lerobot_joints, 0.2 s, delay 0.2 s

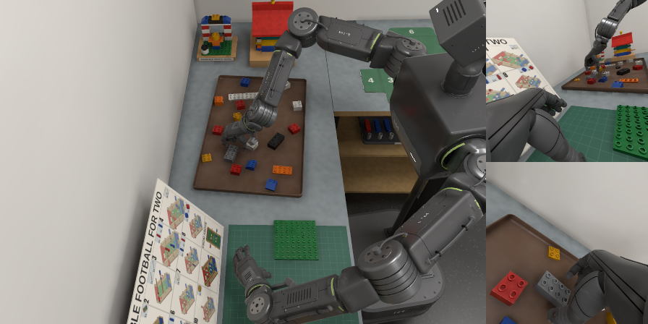R joints 97 41 -123 100 49 -64 105, 577 -230 56, 0 0 -100, 88 -47 0, 33, tips 13 8 105, 13 70 105, 5 36 62, -8 34 56, -18 33 50. L joints 91 35 -140 56 -161 -62 -86, 570 195 66, -28 -51 -81, -56 78 -30, 81, tips 13 10 103, 18 -89 104, 3 -90 105, -11 -90 102, -24 -88 86. Torso joints 681. Base. Camera 626 634 1093, -5 -61 -79, -99 14 -5
{"right_j1.pos": 97.4, "right_j2.pos": 41.0, "right_j3.pos": -123.5, "right_j4.pos": 99.7, "right_j5.pos": 49.1, "right_j6.pos": -63.9, "right_j7.pos": 105.0, "right_grip.pos": 41, "right_thumb_x.pos": 12.5, "right_thumb_y.pos": 8.1, "right_thumb_z.pos": 104.6, "right_index_x.pos": 12.5, "right_index_y.pos": 70.4, "right_index_z.pos": 105.1, "right_middle_x.pos": 4.9, "right_middle_y.pos": 36.4, "right_middle_z.pos": 62.4, "right_ring_x.pos": -8.4, "right_ring_y.pos": 33.7, "right_ring_z.pos": 55.5, "right_little_x.pos": -18.2, "right_little_y.pos": 32.6, "right_little_z.pos": 50.1, "left_j1.pos": 91.5, "left_j2.pos": 35.3, "left_j3.pos": -140.3, "left_j4.pos": 55.8, "left_j5.pos": -160.6, "left_j6.pos": -61.9, "left_j7.pos": -86.0, "left_grip.pos": 100, "left_thumb_x.pos": 12.6, "left_thumb_y.pos": 10.4, "left_thumb_z.pos": 103.3, "left_index_x.pos": 17.7, "left_index_y.pos": -89.1, "left_index_z.pos": 104.2, "left_middle_x.pos": 3.3, "left_middle_y.pos": -89.5, "left_middle_z.pos": 105.2, "left_ring_x.pos": -10.5, "left_ring_y.pos": -90.1, "left_ring_z.pos": 102.1, "left_little_x.pos": -23.6, "left_little_y.pos": -87.9, "left_little_z.pos": 85.7, "t1.pos": 680.9, "forward.pos": 0.0, "left.pos": 0.0, "turn_left.pos": 0.0}

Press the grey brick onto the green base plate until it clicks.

{"right_j1.pos": 93.1, "right_j2.pos": 39.0, "right_j3.pos": -123.6, "right_j4.pos": 93.3, "right_j5.pos": 47.3, "right_j6.pos": -60.0, "right_j7.pos": 104.6, "right_grip.pos": 30, "right_thumb_x.pos": 12.5, "right_thumb_y.pos": 13.2, "right_thumb_z.pos": 104.6, "right_index_x.pos": 12.5, "right_index_y.pos": 64.5, "right_index_z.pos": 105.1, "right_middle_x.pos": 4.9, "right_middle_y.pos": 36.4, "right_middle_z.pos": 62.3, "right_ring_x.pos": -8.5, "right_ring_y.pos": 33.9, "right_ring_z.pos": 54.7, "right_little_x.pos": -17.7, "right_little_y.pos": 32.6, "right_little_z.pos": 49.4, "left_j1.pos": 91.5, "left_j2.pos": 35.4, "left_j3.pos": -140.4, "left_j4.pos": 55.9, "left_j5.pos": -160.7, "left_j6.pos": -61.9, "left_j7.pos": -86.1, "left_grip.pos": 100, "left_thumb_x.pos": 12.7, "left_thumb_y.pos": 10.4, "left_thumb_z.pos": 103.3, "left_index_x.pos": 17.7, "left_index_y.pos": -89.0, "left_index_z.pos": 104.3, "left_middle_x.pos": 3.3, "left_middle_y.pos": -89.5, "left_middle_z.pos": 105.2, "left_ring_x.pos": -10.5, "left_ring_y.pos": -90.1, "left_ring_z.pos": 102.1, "left_little_x.pos": -23.7, "left_little_y.pos": -87.9, "left_little_z.pos": 85.7, "t1.pos": 681.2, "forward.pos": -0.1, "left.pos": 0.2, "turn_left.pos": 0.0}
